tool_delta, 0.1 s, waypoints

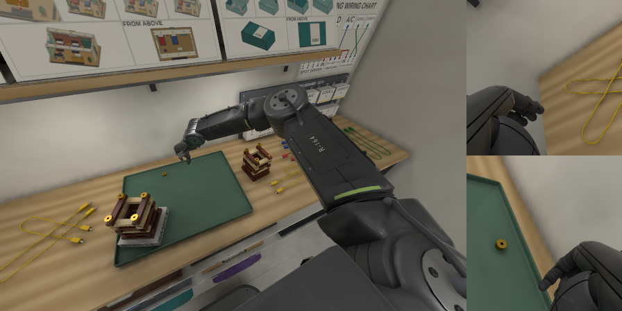R -206 479 465, 1 100 -1, -84 1 55, 16, tips 12 19 105, 13 60 106, 5 37 62, -8 34 55, -18 33 50. L -617 359 15, 0 100 0, 64 0 -77, 81, tips 13 10 103, 18 -89 104, 3 -90 105, -11 -90 102, -24 -88 86. Base. Head -25 44. Camera 562, 0 69 72, 100 0 0

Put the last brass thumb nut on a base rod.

R561565523499500521499t500500500i499499500m500500500r500500499l500500499 L501500500500500501500t500500500 B500500500 E502500
